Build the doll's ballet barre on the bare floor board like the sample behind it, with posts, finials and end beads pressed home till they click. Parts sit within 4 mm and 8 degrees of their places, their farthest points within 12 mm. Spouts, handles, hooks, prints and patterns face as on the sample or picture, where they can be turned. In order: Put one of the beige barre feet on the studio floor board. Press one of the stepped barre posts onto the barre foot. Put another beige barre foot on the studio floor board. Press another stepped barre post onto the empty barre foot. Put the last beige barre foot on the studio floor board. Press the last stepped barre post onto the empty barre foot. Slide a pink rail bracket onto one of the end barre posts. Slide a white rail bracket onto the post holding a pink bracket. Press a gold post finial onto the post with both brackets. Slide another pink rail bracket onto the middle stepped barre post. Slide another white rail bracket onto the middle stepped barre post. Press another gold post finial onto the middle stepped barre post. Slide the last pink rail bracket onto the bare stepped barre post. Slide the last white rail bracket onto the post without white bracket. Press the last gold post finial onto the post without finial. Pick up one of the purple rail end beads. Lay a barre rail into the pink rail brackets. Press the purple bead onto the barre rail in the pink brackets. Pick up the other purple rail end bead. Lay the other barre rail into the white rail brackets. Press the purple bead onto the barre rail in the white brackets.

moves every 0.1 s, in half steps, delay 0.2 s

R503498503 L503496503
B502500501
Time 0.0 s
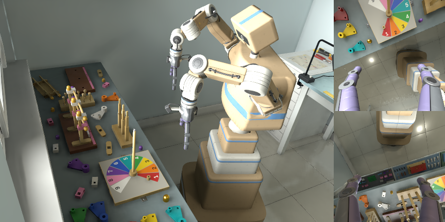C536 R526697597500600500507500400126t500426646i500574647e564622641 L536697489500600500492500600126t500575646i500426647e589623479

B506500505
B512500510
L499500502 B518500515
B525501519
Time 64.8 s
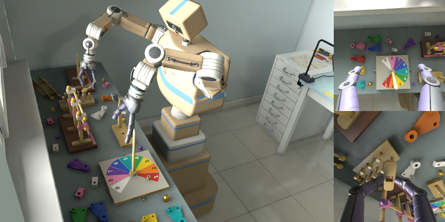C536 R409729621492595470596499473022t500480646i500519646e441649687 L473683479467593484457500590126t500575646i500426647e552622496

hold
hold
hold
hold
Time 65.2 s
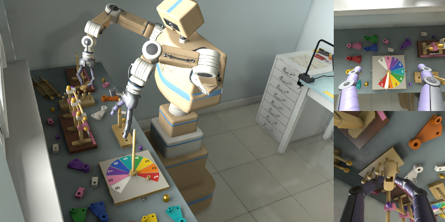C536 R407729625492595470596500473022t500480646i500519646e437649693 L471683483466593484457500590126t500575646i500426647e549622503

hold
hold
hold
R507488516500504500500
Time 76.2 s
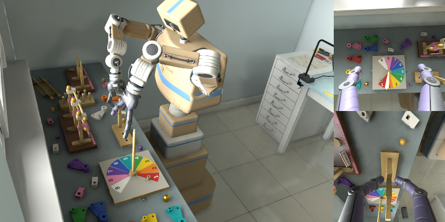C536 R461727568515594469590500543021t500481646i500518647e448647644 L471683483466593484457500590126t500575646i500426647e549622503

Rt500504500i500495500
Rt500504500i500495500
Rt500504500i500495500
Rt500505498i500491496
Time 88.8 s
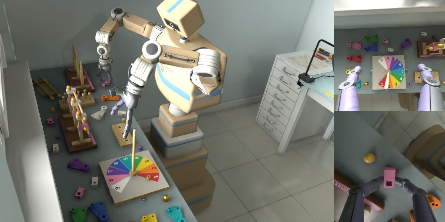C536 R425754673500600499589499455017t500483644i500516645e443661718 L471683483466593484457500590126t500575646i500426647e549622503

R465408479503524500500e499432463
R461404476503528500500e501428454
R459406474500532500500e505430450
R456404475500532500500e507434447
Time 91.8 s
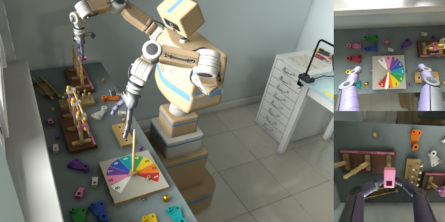C536 R396705657501600497541497409017t500483644i500516645e445631684 L471683483466593484457500590126t500575646i500426647e549622503

R502512501
R502516501499500502500
R502518501
R503524503
R502528501
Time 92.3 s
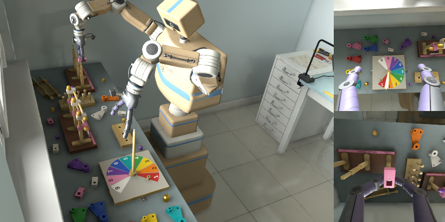C536 R395707656500600497542497409017t500483644i500516645e444632686 L471683483466593484457500590126t500575646i500426647e549622503

R503526500
R503522500
R504526501
R504534501
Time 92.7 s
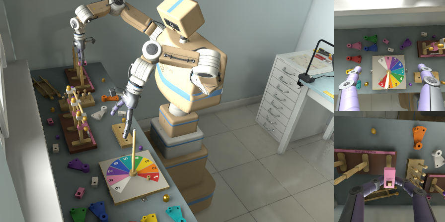C536 R395713656500600497542497409017t500483644i500516645e442635687 L471683483466593484457500590126t500575646i500426647e549622503

R502544501
R502550501
R503544500
R503528500
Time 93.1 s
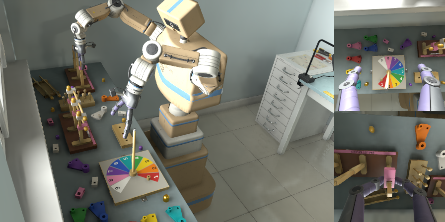C536 R395722656500600497542497409017t500483644i500516645e440641690 L471683483466593484457500590126t500575646i500426647e549622503

R503518500
R503512500
R503506500e495512496
Re495512496
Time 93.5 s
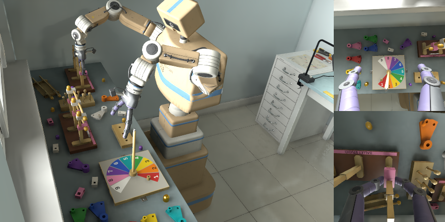C536 R395729656500600497542497409017t500483644i500516645e439643690 L471683483466593484457500590126t500575646i500426647e549622503

hold
hold
R503500503t500524489i500464480
R503498503t500509497i500486495
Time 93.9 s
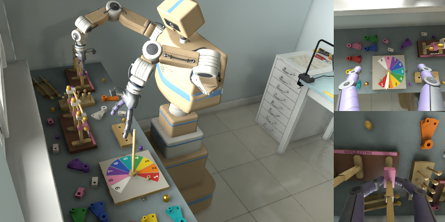C536 R395729656500600497542497409017t500483644i500516645e438645690 L471683483466593484457500590126t500575646i500426647e549622503

Rt500499500i500501500
R503496503t500497500i500503500
R503486503t500495500i500504500
R503470503t500498500
R510454503500496500500t500491501i500509501
R523448506500492500500t500487501i500515501
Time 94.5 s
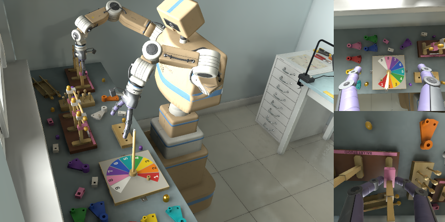C536 R395727656500600497542497409025t500478645i500520645e439643691 L471683483466593484457500590126t500575646i500426647e549622503

R547460512502486501500t500487501
R570476513502478501500
R583496493500470500500
R588512468501464498500i500502500
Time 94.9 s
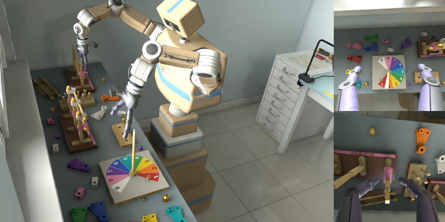C536 R402719658499600497549498413050t500466646i500533647e443638698 L471683483466593484457500590126t500575646i500426647e549622503

R585520446503462500500t500499500
R581524432501462498500e492496460
R577528424501462498500e490496443
R574528421500462500500e487502430
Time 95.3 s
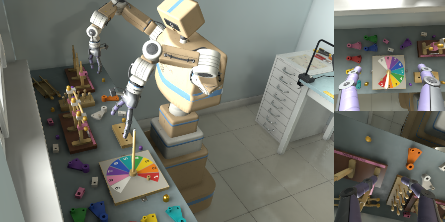C536 R420722650499600498570500429055t500464646i500535646e443637697 L471683483467593484457500590126t500575646i500426647e549622503

R573528417500462500500e488506423
R572528414498464499500e492508411
R572530414500464497500e499510406
R571530416500464500500
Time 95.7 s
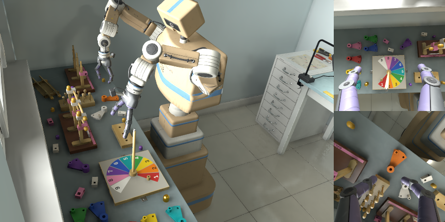C536 R433727635499600499585501448055t500464646i500535646e441637686 L471683483466593484457500590126t500575646i500426647e549622503

R570532420500464500500
R568532419498464499500
R563536425498466499500
R557540436500470500500
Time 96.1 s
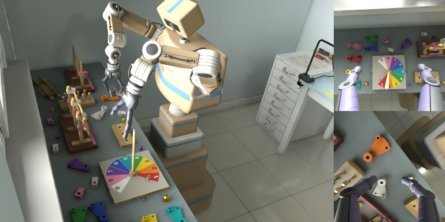C536 R448734616499600500596501473055t500464646i500535646e442640665 L471683483466593484457500590126t500575646i500426647e549622503

R541540456500480500500
R520534478498490499500
R508520494
R502506501499498502500
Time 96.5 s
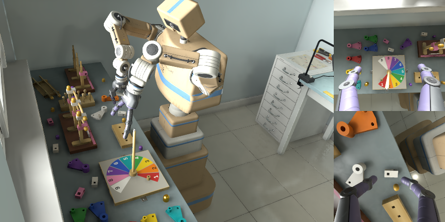C536 R460743602500600501600500493055t500464646i500535646e446646647 L472683483466593484457500590126t500575646i500426647e549622503

hold
hold
hold
hold
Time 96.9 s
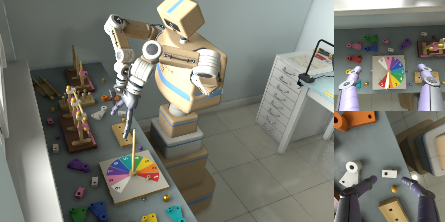C536 R460746601499600500600501496055t500464646i500535646e447648645 L471683483466593484457500590126t500575646i500426647e549622503

R500496503
R497496503
hold
hold
hold
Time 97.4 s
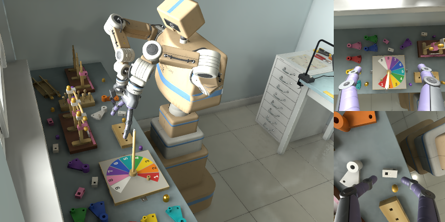C536 R460746601499600500600501496055t500464646i500535646e447648646 L471683483466593484457500590126t500575646i500426647e549622503

R503514500498502499500e501508493
R504530498
R503540500500502500500
R502540501t500506500i500494500
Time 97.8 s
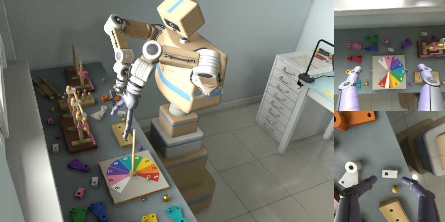C536 R460748601500600500600500495055t500464646i500535646e447648645 L471683483466593484457500590126t500575646i500426647e549622503

R500532503t500503500i500495500
R500520503t500515497i500478495
R500508503t500505500i500495500
Rt500504501i500500501
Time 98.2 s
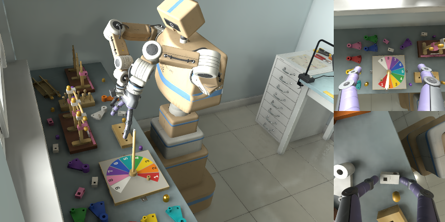C536 R460756600500600500600500494043t500469645i500529646e446655643 L471683483466593484457500590126t500575646i500426647e549622503

Rt500511498i500483496
Rt500524491i500463484
Rt500531486i500453475
R502496501t500527489i500459480
R502484501t500526490i500461482
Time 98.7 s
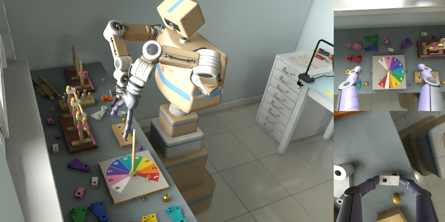C536 R460757600500600500600500494038t500472646i500527646e446655643 L471683483466593484457500590126t500575646i500426647e549622503

R498468506t500523492i500464485
R483450517500498500500t500522493i500466486
R469438532500494500500t500521493i500467487
R452434546500490500500t500520493i500468487
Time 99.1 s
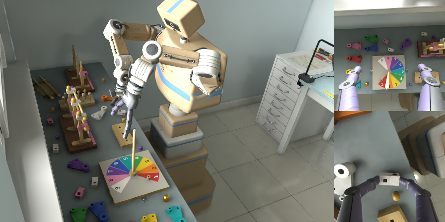C536 R460754600500600500600500494037t500473645i500527646e446653644 L471683483466593484457500590126t500575646i500426647e549622503

R442434556501486498500i500469488
R436438559501484498500t500519494e493454572
R432438561500484500500e499456571
R434442562500486500500i500470489e500466567
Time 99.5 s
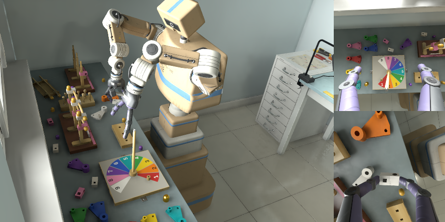C536 R450741609500600500600500501038t500473645i500527646e443643656 L471683483466593484457500590126t500575646i500426647e549622503

R434444562500486500500e503470559
R431444563500484500500
R432444561502484501500i500471489
R434446562502486501500
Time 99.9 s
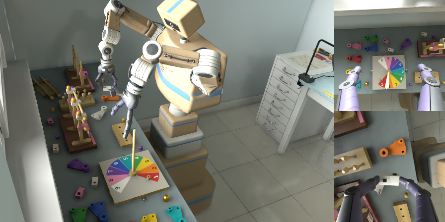C536 R436728622500600499599500513038t500472646i500527646e443634672 L471683483466593484457500590126t500575646i500426647e549622503

R433444564502486501500
R433444564502484501500e507490523
R432444561502484501500
R431446563500484500500
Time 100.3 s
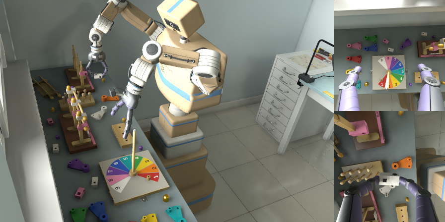C536 R421717635500600499597500524038t500472646i500527646e446629683 L471683483466593484457500590126t500575646i500426647e549622503

R432450561500484500500
R435454561502486501500
R444466553503488503500
R461486538502490501500
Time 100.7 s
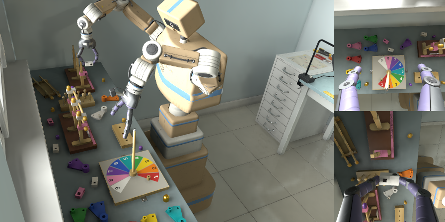C536 R404704650501600499593499536038t500472646i500527646e448626684 L471683483466593484457500590126t500575646i500426647e549622503

R478506521
R492508509502496501500
hold
R504498501
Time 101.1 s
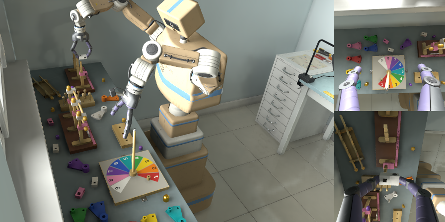C536 R397702657501600499591499541038t500472646i500527646e447627682 L471683483466593484457500590126t500575646i500426647e549622503

hold
hold
hold
hold
R504498501
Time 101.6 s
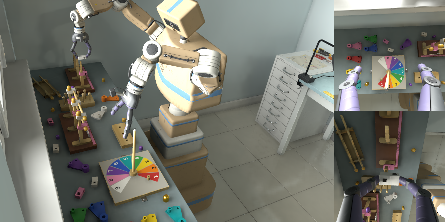C536 R396703657501600500591499542038t500472646i500527646e447627682 L471683483466593484457500590126t500575646i500426647e549622503

hold
R503498500
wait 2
R504504501499500502500
R504510498
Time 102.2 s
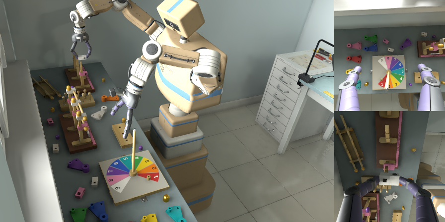C536 R396703657501600500591499542038t500472646i500527646e447627682 L471683483466593484457500590126t500575646i500426647e549622503

hold
hold
hold
R504504501502500501500
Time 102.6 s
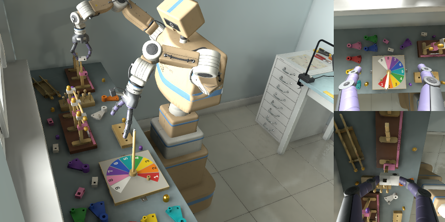C536 R397704656500600500591500542038t500472646i500527646e447628683 L471683483466593484457500590126t500575646i500426647e549622503

R504512501
R503514500
R503514500
R503518503
R503524503
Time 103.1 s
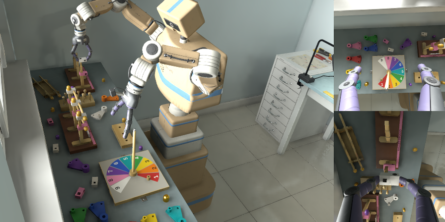C536 R397707656500600500591500542038t500473646i500527646e446629684 L471683483466593484457500590126t500575646i500426647e549622503

R503524500
R503522500
R503518500
R503514500
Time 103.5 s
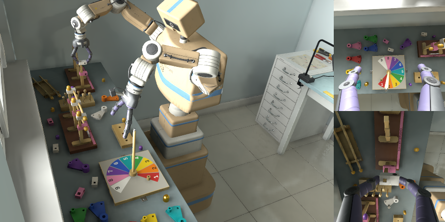C536 R397711656500600501591500542038t500472646i500527646e445631685 L471683483466593484457500590126t500575646i500426647e549622503

R504506501
R504504501
hold
hold
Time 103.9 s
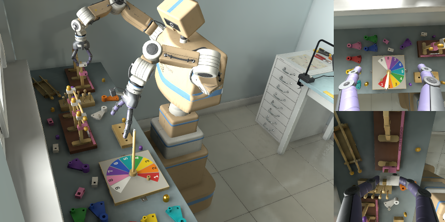C536 R397714656499600500591501542038t500472646i500527646e444633686 L471683483466593484457500590126t500575646i500426647e549622503

R504502501t500514496i500477493
R504500501t500505499i500492498
Rt500499500i500501500
R504498498t500497500i500503500
R508496491t500495500i500505500
R514492480t500492500i500508500
R521488468500498500500t500494500
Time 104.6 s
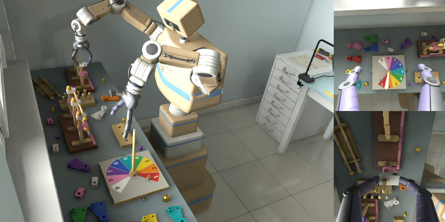C536 R397714656500600500591500542043t500470646i500529646e444632685 L471683483467593484457500590126t500575646i500426647e549622503

R527488460499492502500t500504500i500496500
R540496450495478503500t500511500i500490500
R555508445491462505500t500508499i500487498
R570520439488444508500t500503500i500497500e494514526
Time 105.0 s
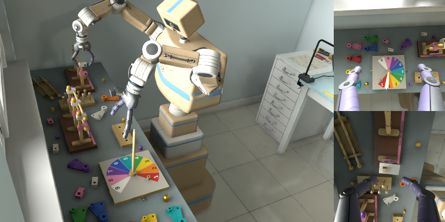C536 R400712650499600500590501544054t500464646i500535646e445631684 L471683483466593484457500590126t500575646i500426647e549622503

R580528434486428511500t500505499i500493498e490520528
R584532432485420516500t500517495i500477492e492516519
R590536431484416520500t500503499i500494499e494512508
R592538431485414524500t500512496i500482494e492512491
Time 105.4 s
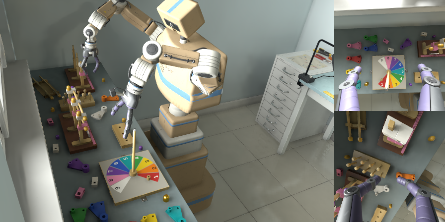C536 R414717636494599491566510575035t500473645i500525646e444633689 L471683483466593484457500590126t500575646i500426647e549622503

R588536433487416526500t500492503i500513505e491510472
R588538433489416530500t500494503
R590538434491418534500i500514505
R590538434492420535500
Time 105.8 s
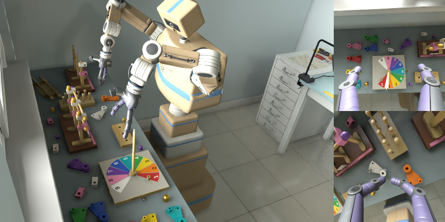C536 R435726618486596474498526597015t500482644i500513643e443635684 L471683483466593484457500590126t500575646i500426647e549622503

R588538433492422538500
R584538434496426540500
R579540438496432540500e525528381
R567540446497444536500
